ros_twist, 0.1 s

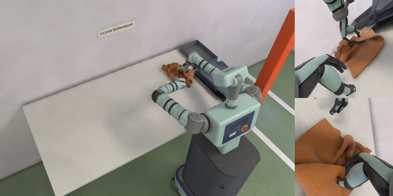R 698 -181 36, -2 -36 -93, 59 75 -30, 18, tips 13 28 102, 17 56 104, 3 61 104. L 601 -15 49, 20 -8 -98, -92 33 -21, 44, tips 12 -11 104, 18 -68 106, 4 -68 105. Base. Camera -548 949 1554, 57 -35 -75, -50 -87 3

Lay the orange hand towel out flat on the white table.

right_twist: {linear: {x: 0.001, y: 0.006, z: 0.004}, angular: {x: 0.00, y: 0.00, z: 0.00}}
right_gripper: {position: 0.004}
right_thumb: {thumb_x: 0.000, thumb_y: 0.000, thumb_z: 0.000}
right_index: {index_x: 0.001, index_y: -0.015, index_z: -0.002}
right_middle: {middle_x: 0.000, middle_y: -0.017, middle_z: -0.004}
left_twist: {linear: {x: 0.000, y: 0.000, z: 0.000}, angular: {x: 0.00, y: 0.00, z: 0.00}}
left_gripper: {position: 0.045}
left_thumb: {thumb_x: 0.000, thumb_y: 0.000, thumb_z: 0.000}
left_index: {index_x: 0.000, index_y: 0.000, index_z: 0.000}
left_middle: {middle_x: 0.000, middle_y: 0.000, middle_z: 0.000}
cmd_vel: {linear: {x: 0.000, y: 0.000}, angular: {z: 0.00}}
